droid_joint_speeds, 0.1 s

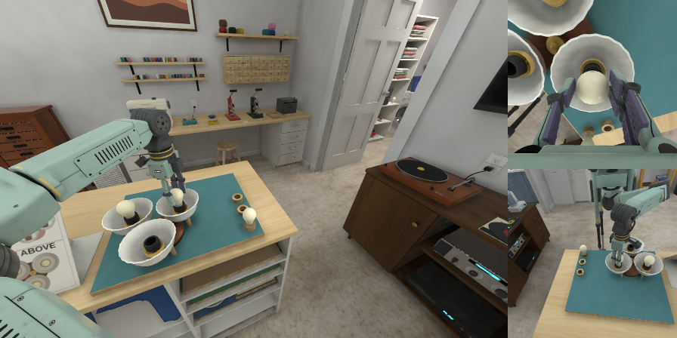R joints -57 112 82 91 67 97 -104, 739 70 150, 0 0 -100, 92 -40 0, 51. Torso joints 619. Base. Camera 240 -30 530, 79 -29 -54, -34 -94 0

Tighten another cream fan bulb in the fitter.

[0.00, 0.01, 0.00, 0.00, -0.01, 0.00, -0.05, 0.65, 0.000, 0.000, 0.000, 0.00]
